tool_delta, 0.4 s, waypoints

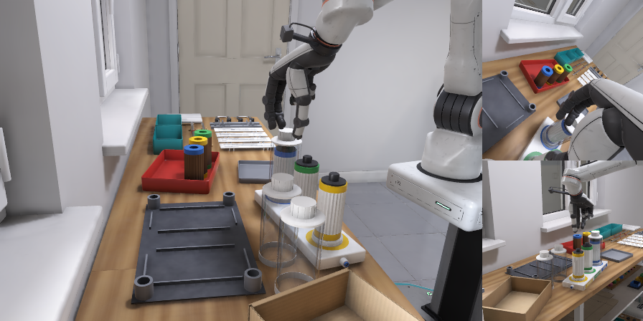R 109 220 866, 1 100 2, -44 -1 90, 62, tips 21 25 176, 34 108 178, 9 108 178, -14 57 94, -31 55 84. Base. Camera 484, 1 33 94, 100 -3 0

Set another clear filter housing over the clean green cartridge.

R536446500501502437499t500500500i500500500m500500500r500500500l501500500 B500500500
